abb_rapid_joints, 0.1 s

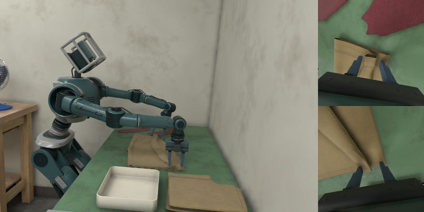R joints 82 27 -82 41 -98 87 -76, 631 -298 32, 1 0 -100, 100 0 1, 50. L joints 82 19 -88 59 98 -102 -50, 514 134 32, -36 0 -93, 93 -1 -36, 50. Torso joints 296. Base. Camera 559 -1478 551, -3 98 -20, 100 4 7
T_ROB_R: MoveAbsJ [82.1,26.6,-81.6,40.9,-98.5,87.3,-76.0], vmax, fine, tool0;
T_ROB_R: g_MoveTo 49.7;
T_ROB_L: MoveAbsJ [82.3,19.1,-88.2,58.7,98.1,-101.7,-49.8], vmax, fine, tool0;
T_ROB_L: g_MoveTo 49.9;
Set_torso [296.0];
Set_base [0.0,0.0,0.0];

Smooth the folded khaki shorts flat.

T_ROB_R: MoveAbsJ [82.0,27.3,-81.5,42.4,-98.9,85.8,-75.2], vmax, fine, tool0;
T_ROB_R: g_MoveTo 53.6;
T_ROB_L: MoveAbsJ [82.6,19.4,-88.2,59.4,97.1,-100.6,-49.6], vmax, fine, tool0;
T_ROB_L: g_MoveTo 53.6;
Set_base [0.1,0.0,0.0];
